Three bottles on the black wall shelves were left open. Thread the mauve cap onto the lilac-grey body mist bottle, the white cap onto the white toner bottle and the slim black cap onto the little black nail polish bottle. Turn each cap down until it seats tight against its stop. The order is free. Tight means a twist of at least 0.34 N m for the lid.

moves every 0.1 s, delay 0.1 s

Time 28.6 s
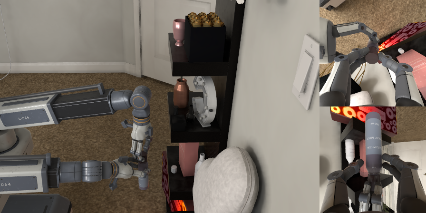C530 R482710494561547563428500570043t500469645i512530646m488530647e420678451 L484696496500600500548500588019t500519645i512484646m488482646e459641500

R500499501i500499500
R501499502 Li500517493m500521491
R502499503t500505500i500496500m500495500
Ri500496500
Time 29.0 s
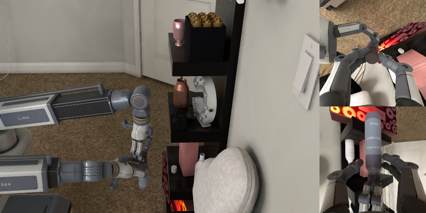C530 R482710495561547563428500569042t500470646i512529646m488529647e420678451 L484696496500600500548500588019t500519645i512484646m488482646e459641500

Rt500505500i500495500m500495500
Rt500505500i500496500m500495500
Rt500501500i500499500m500498500
Rt500511496i500493498m500491497
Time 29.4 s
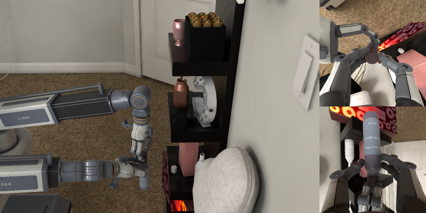C530 R482710495561547563428500569035t500474646i512526647m488526647e420678452 L484696496500600500548500588019t500519645i512484646m488482646e459641500

Rt500521492i500485495m500484494
Rt500526489i500480493m500479492
Rt500524490i500481494m500480493
Rt500525490i500481494m500480493
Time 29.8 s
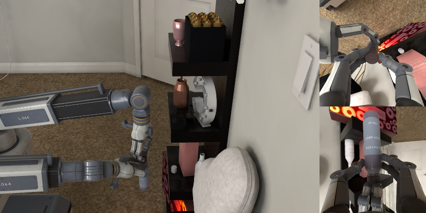C530 R482710495561547563428500569031t500476645i512525646m488524646e420678452 L484696496500600500548500588019t500519645i512484646m488482646e459641500

Rt500524490
hold
hold
hold
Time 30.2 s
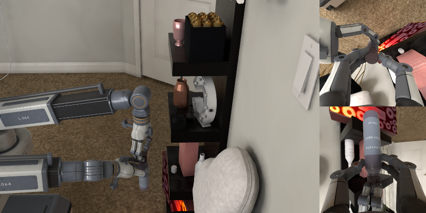C530 R482710495561547563428500569031t500476645i512525646m488525646e420678452 L484696496500600500548500588019t500519645i512484646m488482646e459641500

hold
hold
R499498500
hold
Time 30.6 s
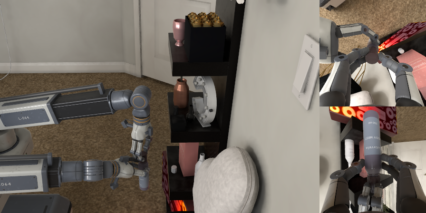C530 R482710495561547563428500570031t500476645i512525646m488525646e420678452 L484696496500600500548500588019t500519645i512484646m488482646e459641500

hold
Lt500485494i500511496m500514495
Lt500496499i500503499m500504499
Lt500501500i500499500m500499500
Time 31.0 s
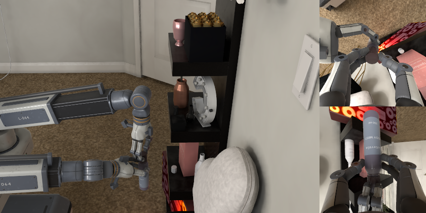C530 R482710495561547563428500569031t500476645i512525646m488524646e420678452 L484696496500600500548500588020t500519645i512484646m488481647e459641500

Lt500502500i500498500m500498500
Lt500503500i500497500m500497500
Lt500505500i500493500m500494500
Lt500508500i500490500m500492500
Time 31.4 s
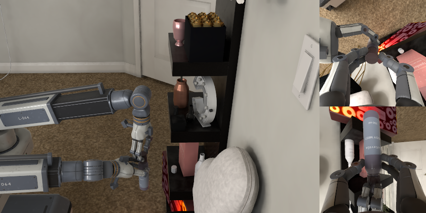C530 R482710495561547563428500570031t500476645i512525646m488524646e420678452 L484696496500600500548500588027t500523645i512480646m488478647e459641500

Lt500505500i500490500
Li500495500m500497500
Lt500501500i500499500
L499495500
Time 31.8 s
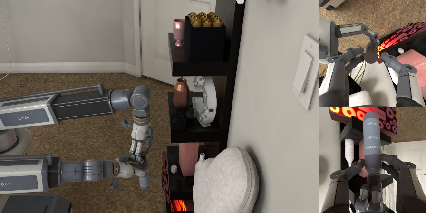C530 R482710495561547563428500569031t500476645i512525646m488524646e420678452 L484696496500600500548500588039t500528645i512472646m488472647e459641500

L499486500
L499478502500494500500
L499479508500478500500
L499486516500462500500
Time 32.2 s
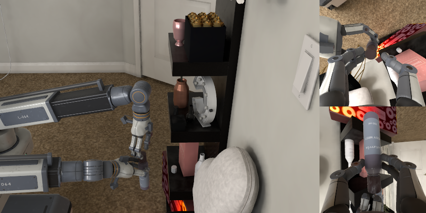C530 R482710495561547563428500569031t500476645i512525646m488524646e420678452 L484689498500600500530500595039t500528645i512472646m488472647e459635501

L498493521500451500500i500501500
L498497523500446500500
L498499524500443500500
L498499524501443500500
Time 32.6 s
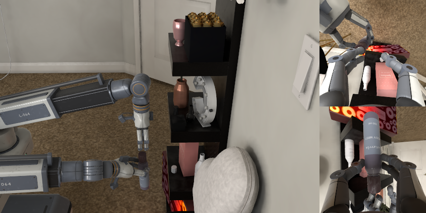C530 R482710495561547563428500569031t500476645i512525646m488524646e420678452 L483688508500600499458501591039t500528645i512473646m488472647e459634509

L498499524501443500500
L498500523500443500500
L499502522498442499500
L500505521497443499500
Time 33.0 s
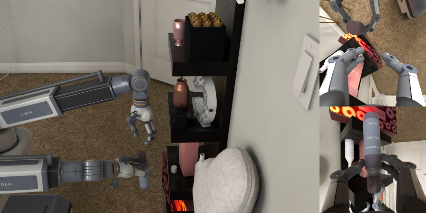C530 R482710495561547563428500569031t500476645i512525646m488524646e420678452 L483689517501600498406502534039t500528645i512473646m488472647e458635517

L501509520495443498500
L502512519493444497500
L502514517492444495500
L503516516491444495500
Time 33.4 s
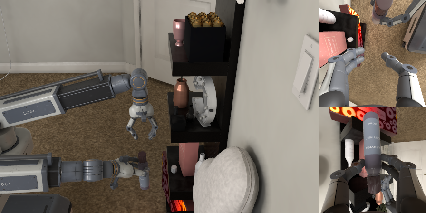C530 R482710495561547563428500569031t500476645i512525646m488524646e420678452 L484694523508599493406505467039t500528645i512473646m488472647e454639526

L504518515491443494500
L505522513490444493500
L508531508490446489500
L512543502491451485500
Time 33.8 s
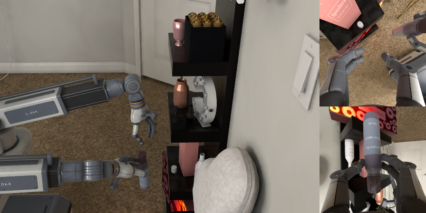C530 R482710495561547563428500569031t500476645i512525646m488524646e420678452 L487703528524597491456503410039t500528645i512473646m488472647e447649531

L518550495493460482500
L525550491495471481500
L535540492497482484500
L540527494499490489500
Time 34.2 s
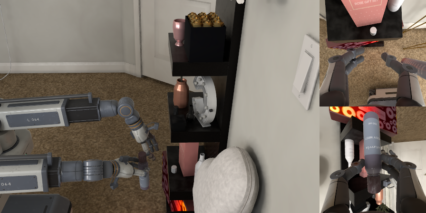C530 R482710495561547563428500570031t500476645i512525646m488524646e420678452 L497723526548588499498500400039t500528645i512473646m488472647e442669525

L536514497500495494500
L525506498
L512501499
L504499500500501499500
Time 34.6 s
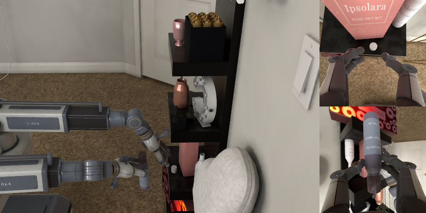C530 R482710495561547563428500570031t500476645i512525646m488524646e420678452 L508727526552585502503500400039t500528645i512473646m488472647e450674524

hold
hold
L505506499500497503500
L510514498500494506500
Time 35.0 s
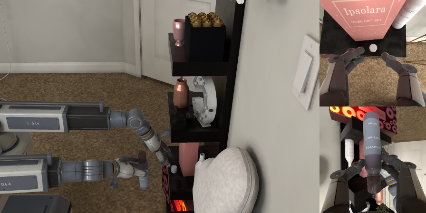C530 R482710495561547563428500570031t500476645i512525646m488524646e420678452 L509727526552585502504500400039t500528645i512473646m488472647e451674524

L513520498500494506500
L512519499500496503500
L509516500
L506510500
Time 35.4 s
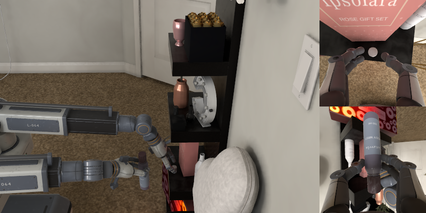C530 R482710495561547563428500569031t500476645i512525646m488524646e420678452 L514736525547588505510500400039t500528645i512473646m488472647e459680522

L503504501
hold
hold
Lt500497500i500504500m500505499
